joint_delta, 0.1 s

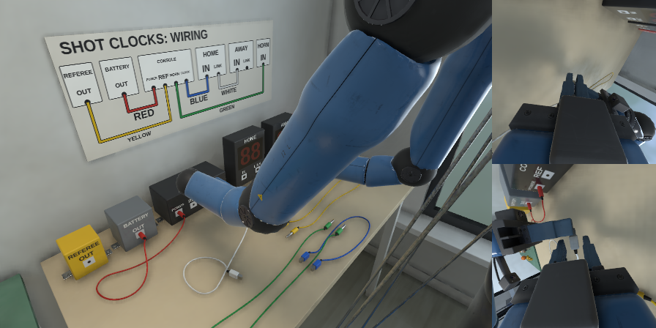R joints -10 2 82 44 -57 3, 519 -7 73, 37 66 -66, 0 -71 -71, 34. L joints -6 23 55 46 -77 -4, 556 7 72, 0 -71 -71, 0 -71 71, 7. Torso joints 787. Base. Camera -5 495 640, 63 -60 -49, -70 -71 -3

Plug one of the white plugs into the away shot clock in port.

R498501496500502500466 L500500499500500499493 B500500500
